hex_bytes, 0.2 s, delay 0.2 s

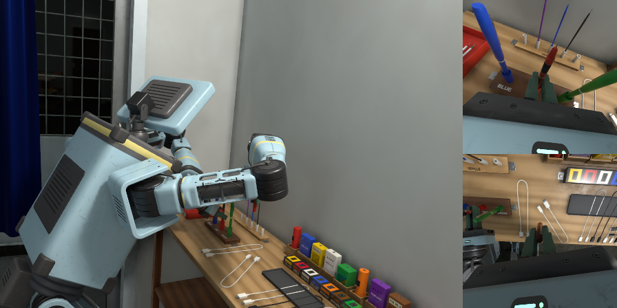R 128 454 1385, 0 100 0, 68 0 -73, 12. L 19 601 1586, 65 56 51, 61 1 -79, 9. Base. Camera 678, 2 21 98, 100 -9 0

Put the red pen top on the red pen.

8AD5C680580680F76BFFF800800800800800800FFF800800800
